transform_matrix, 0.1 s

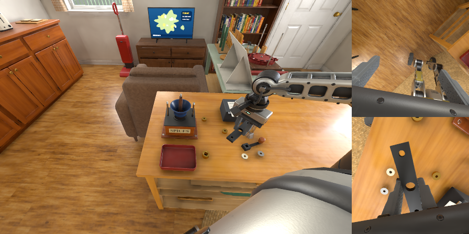R 299 -418 132, 0 0 -100, 97 23 0, 28. L 417 288 427, 0 0 -100, 0 -100 0, 110. Base. Head -27 46. Camera 112 -36 548, 62 -31 -72, -45 -89 0
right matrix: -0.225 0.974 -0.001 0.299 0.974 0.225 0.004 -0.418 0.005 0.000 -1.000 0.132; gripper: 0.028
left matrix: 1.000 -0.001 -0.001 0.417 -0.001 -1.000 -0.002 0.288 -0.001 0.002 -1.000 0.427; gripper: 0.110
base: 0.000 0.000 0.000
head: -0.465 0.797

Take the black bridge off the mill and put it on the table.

right matrix: -0.326 0.945 -0.002 0.299 0.945 0.326 0.004 -0.418 0.005 0.000 -1.000 0.074; gripper: 0.017
left matrix: 1.000 -0.001 -0.001 0.417 -0.001 -1.000 -0.002 0.288 -0.001 0.002 -1.000 0.426
